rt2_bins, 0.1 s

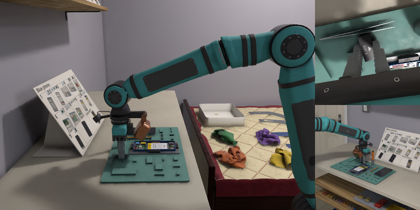R 747 -65 823, 0 0 -100, 13 -99 0, 20. Base. Camera 538 821 1274, 8 -95 -29, -100 -8 -1

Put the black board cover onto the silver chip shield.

0 128 128 132 128 128 128 213 128 128 128
